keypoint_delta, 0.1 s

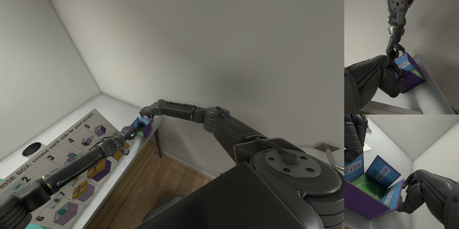R -178 600 492, -15 98 9, -86 -18 48, 11, tips 14 23 90, 14 56 92, 5 36 62, -8 34 56, -18 33 50. L -219 601 368, 18 91 38, -30 42 -86, 0, tips 14 -32 91, 16 -42 92, 5 -38 53, -8 -36 48, -18 -35 43. Base. Head -26 49. Camera 666, 0 75 66, 100 0 0

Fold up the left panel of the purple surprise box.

R494499489503501498495499503t500500500i501500499m500500499r500500500l500500499 L500500500t504479484i505520481m500500500r500500500l500500500 B500500500 E500500
